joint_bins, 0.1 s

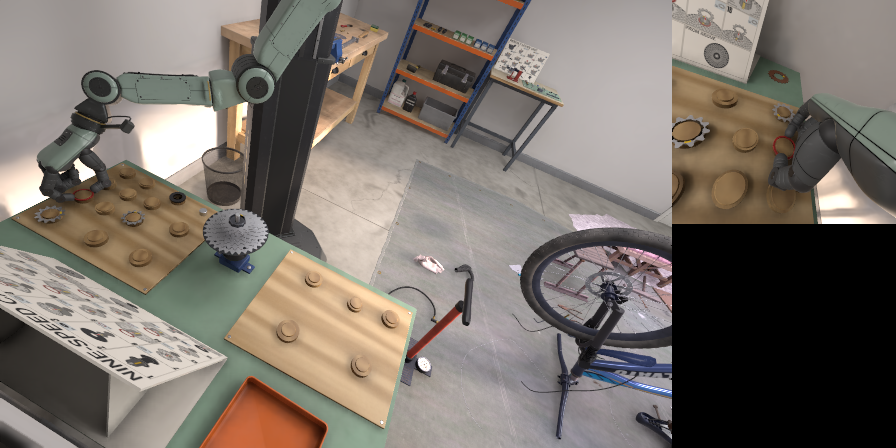R joints 93 22 65 31 -60 -34, 169 -609 7, 19 7 -98, 44 -90 2, 20, tips 22 29 129, 23 82 131, 8 53 82, -13 49 73. Torso joints 755. Base. Camera 900 -448 637, -56 48 -68, 43 87 26

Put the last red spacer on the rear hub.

128 127 131 127 126 130 37 128 128 128 128 128 128 128 128 128 128 128 128 128 128 128 128
